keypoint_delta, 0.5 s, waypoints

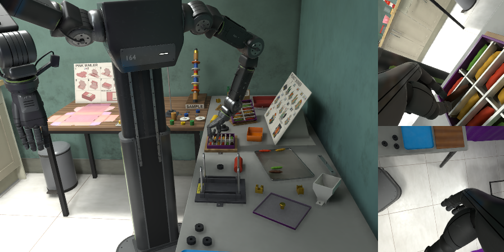R -377 270 711, -37 71 60, 37 71 -60, 81, tips 13 -10 103, 18 89 104, 3 90 105, -11 90 102, -24 88 86. L 87 664 1447, -2 97 -25, 98 -3 -18, 0, tips 12 -30 104, 13 -49 105, 5 -37 59, -8 -34 53, -18 -33 48. Base. Camera 716, -2 37 93, 100 6 0

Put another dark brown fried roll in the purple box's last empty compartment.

R500500500 L500506500504500500495500501t501497499i500503499m500500500r500500500l500500499 B500500499
